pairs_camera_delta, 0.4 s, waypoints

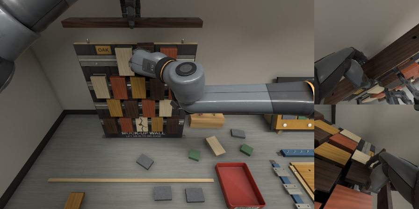R -38 -151 498, 0 -52 85, -99 -12 -8, 33, tips 16 12 123, 26 78 125, 6 44 68, -13 40 60. L -74 -264 464, 0 77 64, 0 64 -77, 52, tips 16 -11 124, 27 -79 125, 6 -80 125, -16 -80 121. Base. Head 0 40. Camera 676, 0 -77 -64

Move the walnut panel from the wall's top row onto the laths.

R: position x=+0 y=-2 z=-17 rotation rx=+0.0 ry=+0.0 rz=+0.1 grip=-15 thumb thumb_x=+3 thumb_y=+21 thumb_z=-3 index index_x=-1 index_y=-20 index_z=-4 middle middle_x=+0 middle_y=+0 middle_z=-4 ring ring_x=+0 ring_y=+1 ring_z=-3 | L: position x=+0 y=+0 z=-1 grip=-15 thumb thumb_x=+2 thumb_y=-28 thumb_z=-5 index index_x=-1 index_y=+15 index_z=-2 middle middle_x=+0 middle_y=+9 middle_z=-2 ring ring_x=+0 ring_y=+4 ring_z=+0 | base forward=+0 left=+0 turn_left=+0.0
